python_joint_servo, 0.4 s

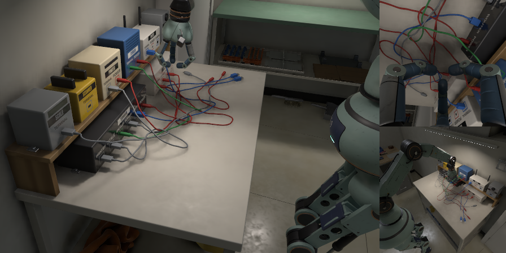R joints 0 39 81 -1 48 9, 610 -1 159, 12 -2 -99, 98 -14 12, 23, tips 0 -19 133, 17 10 133, -17 10 133. Torso joints 307. Base. Camera 332 950 565, 18 -82 -54, -97 -25 4
arm.servo_j([-0.004, 0.680, 1.407, -0.023, 0.840, 0.155])
arm.gripper.move(0.023)
arm.move_thumb(0.000, -0.019, 0.133)
arm.move_index(0.017, 0.010, 0.133)
arm.move_middle(-0.017, 0.010, 0.133)
torso.move(0.307)
base.move(0.000, 0.000, 0.000)

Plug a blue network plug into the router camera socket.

arm.servo_j([0.000, 0.680, 1.407, -0.020, 0.840, 0.150])
base.move(0.000, -0.052, 0.003)
